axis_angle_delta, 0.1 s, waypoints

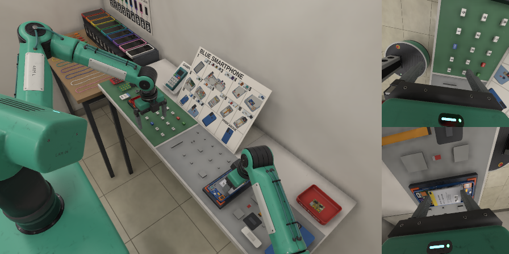R 566 -34 51, 0 26 -96, -100 -1 0, 77. L 486 388 86, 0 0 -100, 100 2 0, 110. Base. Camera 138 -329 839, 43 55 -71, 80 -61 1

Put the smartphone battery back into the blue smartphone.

right position: -0.7 1.2 -0.4; rotation: -0.85 0.36 0.39 0.2; gripper: 7.3
left position: 0.0 0.0 0.0; rotation: 0.86 0.51 -0.08 0.4
base: 0.0 0.0 0.0
